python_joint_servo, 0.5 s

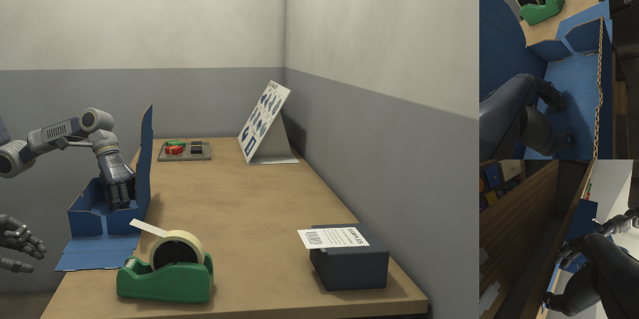R joints 56 -10 -14 105 64 -87 -154, 425 -240 15, 87 1 -49, -1 100 0, 46, tips 15 16 124, 23 77 125, 7 77 125, -10 40 66, -22 39 59. L joints -8 32 -9 77 28 -79 -37, 537 5 17, 0 0 -100, -56 83 0, 38, tips 15 -19 124, 23 -70 125, 6 -73 125, -9 -41 64, -21 -40 57. Torso joints 530. Base. Camera 768 -1007 422, 8 96 -27, 100 -9 -1
right.servo_j([0.975, -0.171, -0.237, 1.836, 1.125, -1.516, -2.685])
right.gripper.move(0.046)
right.move_thumb(0.015, 0.016, 0.124)
right.move_index(0.023, 0.077, 0.125)
right.move_middle(0.007, 0.077, 0.125)
right.move_ring(-0.010, 0.040, 0.066)
right.move_little(-0.022, 0.039, 0.059)
left.servo_j([-0.144, 0.566, -0.152, 1.340, 0.483, -1.384, -0.650])
left.gripper.move(0.038)
left.move_thumb(0.015, -0.019, 0.124)
left.move_index(0.023, -0.070, 0.125)
left.move_middle(0.006, -0.073, 0.125)
left.move_ring(-0.009, -0.041, 0.064)
left.move_little(-0.021, -0.040, 0.057)
torso.move(0.530)
base.move(0.000, 0.000, 0.000)

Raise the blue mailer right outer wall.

right.servo_j([0.921, -0.073, -0.302, 1.597, 1.200, -1.324, -2.826])
right.move_index(0.023, 0.078, 0.125)
right.move_ring(-0.010, 0.040, 0.065)
left.servo_j([-0.143, 0.541, -0.151, 1.318, 0.487, -1.348, -0.673])
left.gripper.move(0.036)
left.move_thumb(0.015, -0.021, 0.124)
left.move_index(0.023, -0.073, 0.125)
left.move_ring(-0.010, -0.041, 0.063)
torso.move(0.529)
